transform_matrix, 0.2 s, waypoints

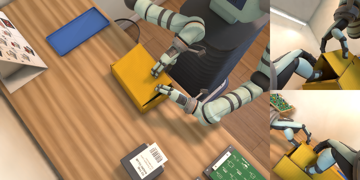R 429 45 115, 38 6 -92, 92 -11 37, 51, tips 12 8 104, 18 71 105, 4 72 105. L 477 88 106, 19 -86 -48, -43 37 -83, 17, tips 13 -24 104, 18 -53 104, 3 -54 104. Base. Camera 790 319 979, -25 -31 -92, -76 65 -1
right matrix: 0.077 0.922 0.380 0.429 0.992 -0.108 0.059 0.045 0.096 0.373 -0.923 0.115; gripper: 0.051; thumb: 0.012 0.008 0.104; index: 0.018 0.071 0.105; middle: 0.004 0.072 0.105
left matrix: -0.883 -0.428 0.193 0.477 -0.364 0.366 -0.856 0.088 0.296 -0.826 -0.479 0.106; gripper: 0.017; thumb: 0.013 -0.024 0.104; index: 0.018 -0.053 0.104; middle: 0.003 -0.054 0.104
base: 0.000 0.000 0.000

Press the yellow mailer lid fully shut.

right matrix: 0.079 0.922 0.379 0.428 0.992 -0.108 0.058 0.037 0.095 0.372 -0.924 0.115; gripper: 0.050; thumb: 0.012 0.009 0.104; middle: 0.004 0.070 0.105
left matrix: -0.883 -0.429 0.191 0.476 -0.363 0.365 -0.857 0.105 0.298 -0.826 -0.478 0.109; gripper: 0.005; thumb: 0.013 -0.033 0.101; index: 0.018 -0.048 0.103; middle: 0.003 -0.052 0.104
